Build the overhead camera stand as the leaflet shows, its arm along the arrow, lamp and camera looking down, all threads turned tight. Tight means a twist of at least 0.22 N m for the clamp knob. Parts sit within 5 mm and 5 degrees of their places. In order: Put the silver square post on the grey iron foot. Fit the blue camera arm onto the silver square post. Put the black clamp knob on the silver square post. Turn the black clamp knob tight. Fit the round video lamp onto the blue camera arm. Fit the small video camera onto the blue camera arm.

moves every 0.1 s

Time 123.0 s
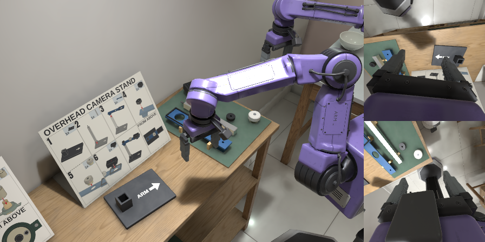C544 R584686512500600500585500552094e663636483 L514700421500600500415500448094e596628426

hold
R500497500 L500497500
R500491500e500491500 L500491500e500491500
R500482500e500482500 L500482500e500482500
R500473500e500474500 L500473500e500474500
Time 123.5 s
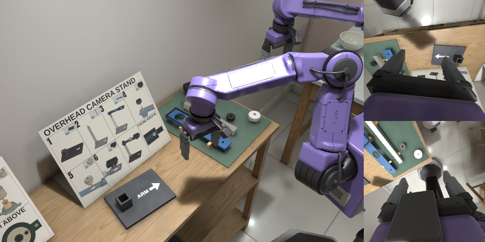C544 R584683513500600500585500552094e663634483 L514698421500600500415500448094e596626426

R501467500e500472500 L501467500e501472499
R501468500e500473500 L501468500e501472499
R500471500e500473500 L500471500e501473499
R500474500e500474500 L500474500e500473500
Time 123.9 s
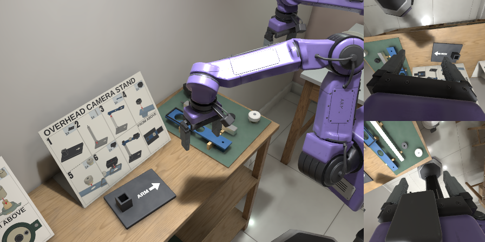C544 R584673512500600500586500552094e663624483 L514687421500600500415500448094e596617426

R500475500e500474500 L500475500e500473500
R500478500e500473500 L500478500e499474501
R500485500e501479500 L500485500e499480502
hold
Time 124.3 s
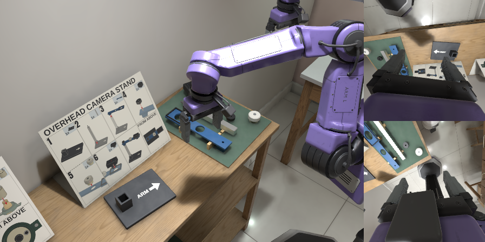C544 R584665512500600500585500552094e663616483 L514680421500600500415500448094e596608426

L500499500
R500500500 L500500500
hold
hold
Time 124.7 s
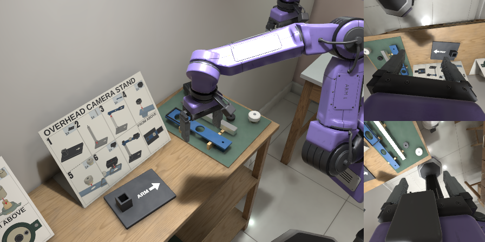C544 R584665513500600500585500552094e663615483 L514679421500600500415500448094e596607427

L487511501495495497500
L473524503490489493478
L457539505486483489500
L449545506484480487470
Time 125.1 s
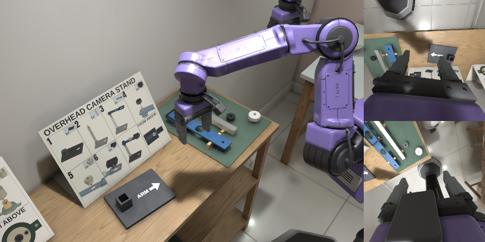C544 R585664512500600500585500552094e663614483 L507685422507599492420500440072e584610431

L454543506483479485500
L466534504485480486500
L481520502489486490500
L493509500
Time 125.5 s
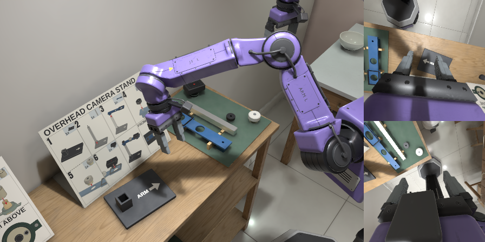C544 R584665512500600500585500552094e663615483 L494698423527594478436501423056e560622435

hold
hold
hold
hold
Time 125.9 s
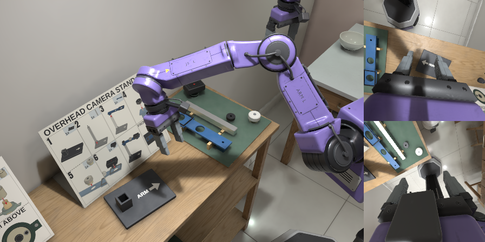C544 R584665512500600500585500552094e663615483 L494698423528593477437500422056e559623435

B500500496
B500500486
B500500470
R502500502 L501499502 B500500454
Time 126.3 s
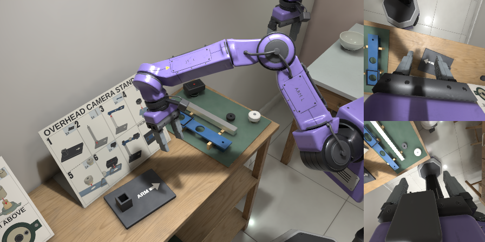C544 R588665514500600500587500549094e665615483 L494699429527593476434500425056e559623439

R503500503 B500500441
L501499503 B500500431
L501499502 B500500426
B500500424
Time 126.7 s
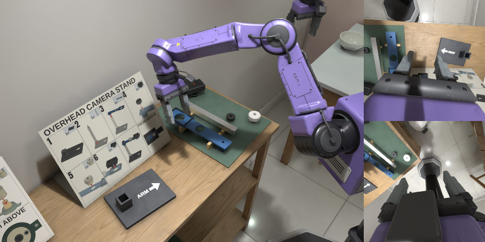C544 R608665526500600500595500532094e678615480 L500698459522593471422500438056e566623456

R501499499 L501500500 B500500426
B500500431
B500500441
B500500453
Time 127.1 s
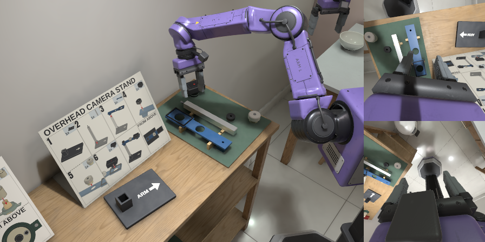C544 R631665533500600500599500513094e691614474 L512698489516593468411500454056e576623473

R498500499 L499500498 B500500468
B500500484
R497500499 L498500497e501501502
Le501502502
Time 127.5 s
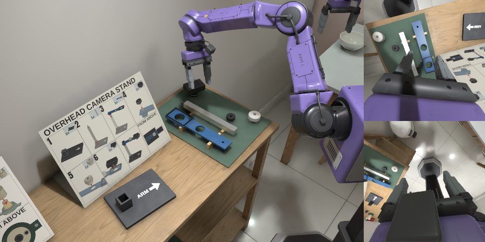C544 R638665534500600500600500507094e694615472 L517698497514593467408500460056e580623478

hold
hold
hold
hold
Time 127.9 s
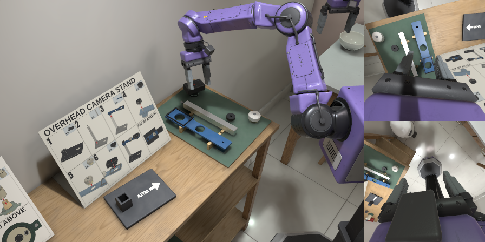C544 R638665534500600500600500507094e694615472 L516698497514593467408500460056e580624478

hold
L506513505496496498500
L513527511491492495500
L521544516486486492500
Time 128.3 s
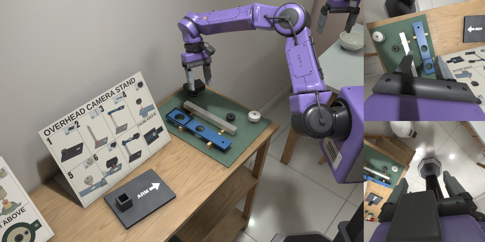C544 R638664534500600500600500507094e694615472 L518702498518592464410500456056e579626480

L524554518484483491500
L523561519484481490500e469549522
L521563518485481489500e466554518
L518562518488481489500e462558513
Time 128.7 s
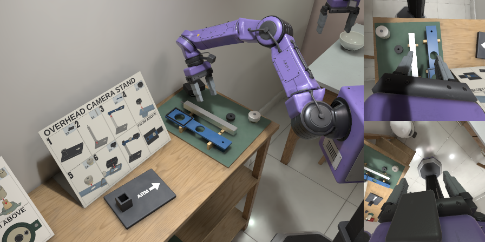C544 R638665534500600500600500507094e694615472 L526721504536581453421500439056e569641487

L514558517490482491500
L509549514493485493500
L506537509496488495500
L503522504
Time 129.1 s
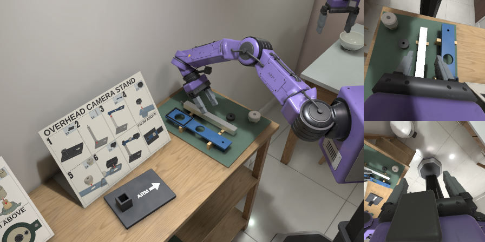C544 R638665534500600500600500507094e694615472 L529738509552571453433499426056e558659488

L502510501500496499500
hold
hold
hold
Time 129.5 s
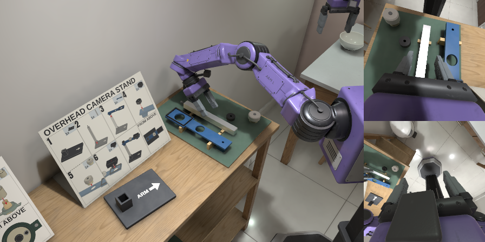C544 R638665534500600500600500507094e694615472 L530741509554571454436500423056e557661488

hold
hold
Le493496495
Le488495492
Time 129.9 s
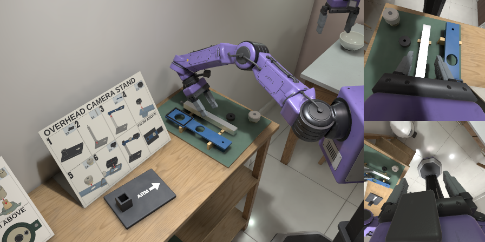C544 R638665534500600500600500507094e694615472 L530741509554571454436500423056e556661488

Le486494490
hold
L500500501
hold
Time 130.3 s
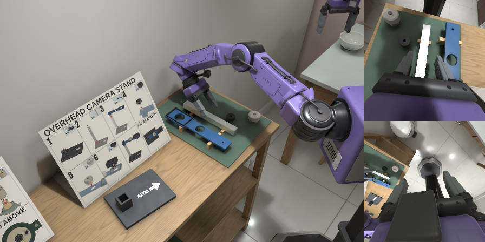C544 R638665534500600500600500507094e694615472 L530741509554571454436500423056e553659485

hold
hold
hold
L500508500
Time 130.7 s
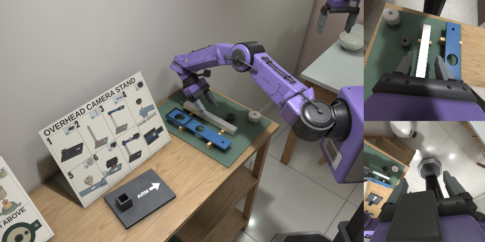C544 R638665534500600500600500507094e694615472 L530741510554571455436500423056e553659485

L501516501
L501521501
L501520501
L500513501
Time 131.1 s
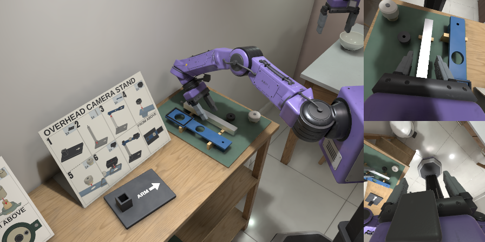C544 R638665534500600500600500507094e694615472 L530748510554570454436500424056e552664486

hold
L500501500
hold
hold
L500500500
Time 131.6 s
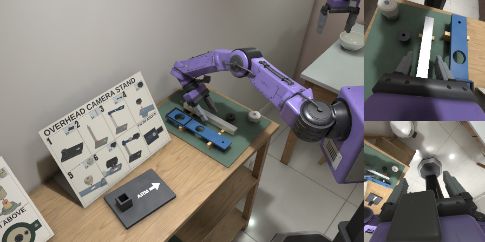C544 R638665534500600500600500507094e694615472 L530748510554571454436500423056e552665486

L500500500500500500460
L500500500500500500460
L500500500500500500460
L500500500500500500490
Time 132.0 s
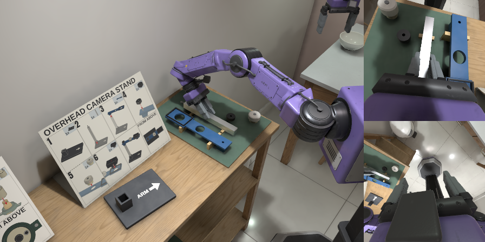C544 R638665534500600500600500507094e694615472 L530748510554571454436500423024e552665486

L500492500500500500490
L500478500500500500490
L499463502502497503500
L497451504507493509500
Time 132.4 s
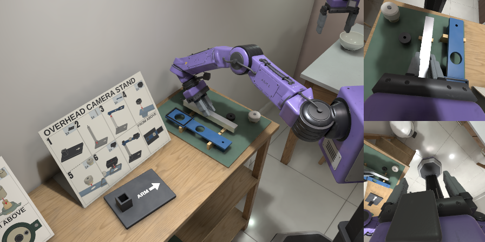C544 R638665534500600500600500507094e694615472 L530743510554571455436500423024e552660485

L493444508512488516500
L487439513516483523500e533426485
L483437515517480528500
L482437514516479532500
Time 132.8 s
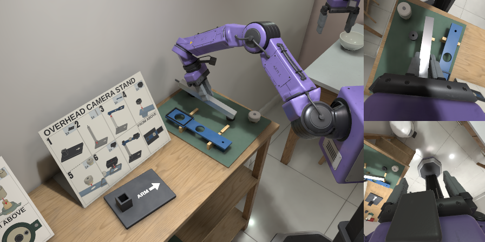C544 R638665534500600500600500507094e694615472 L526724514541588477451500413024e562636481

L483440511514481533500
L485445508512482532500
L488457505509486526500
L493474503
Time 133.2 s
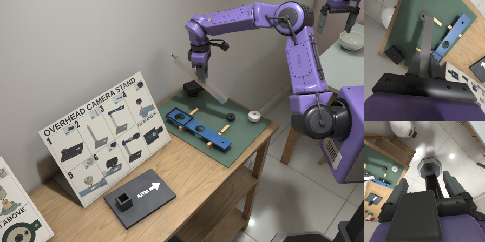C544 R638665534500600500600500507094e694615472 L521705517509600498471500404024e581621475

hold
L498498500500499501500
hold
hold
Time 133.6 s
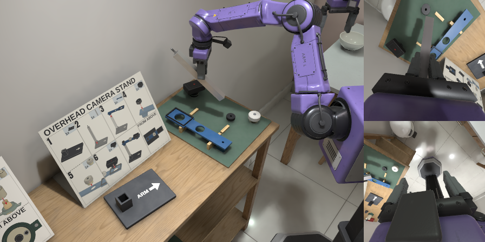C544 R638665534500600500600500507094e694615472 L520703518504600499474500403024e584620475

hold
hold
L502499500
Le505501503
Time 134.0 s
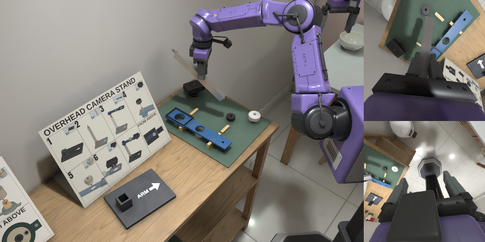C544 R638665534500600500600500507094e694615472 L520703517504600499474500403024e584620475

hold
hold
hold
hold
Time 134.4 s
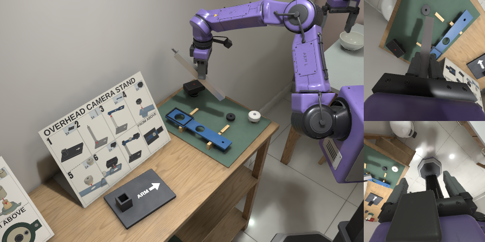C544 R638665534500600500600500507094e694614472 L520703518504600499474500403024e585620475

hold
B500500501
B500500508
L501499500 B500500521
L500499499 B500500537
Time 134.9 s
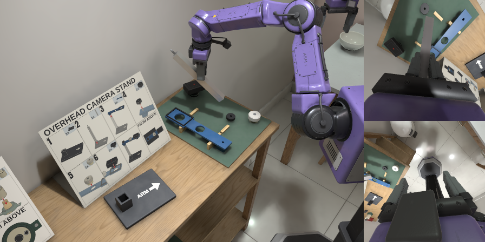C544 R636665534500600500600500509094e693614473 L518703515503600499476500403024e584620474

R498500499 B500500552
R497500498 L497500497 B500500563
B500500572
R499499499 B500500576
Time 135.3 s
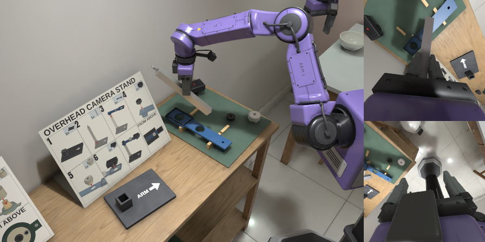C544 R615665529500600500597500526094e682615478 L503703490504600500493500400024e575620461

R500499499 B500500578
B500500575
B500500570
B500500560
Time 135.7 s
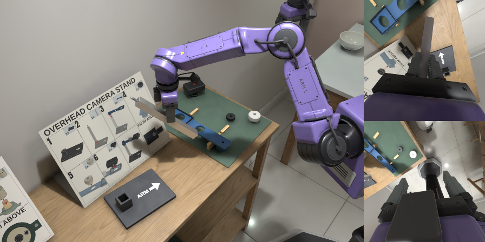C544 R591665517500600500589500546094e668615482 L490703455504600501514500401024e566620443

B500500548
R502500501 B500500534
R503500502 L502499502 B500500518
L502499503
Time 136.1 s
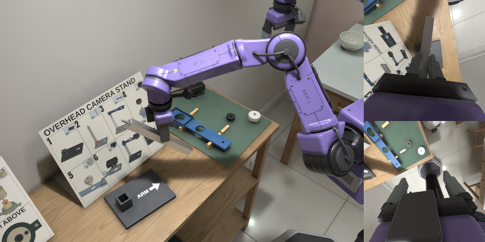C544 R580665509500600500584500555094e660615483 L486703437504600501525500403024e564620433

hold
R502500502
hold
hold
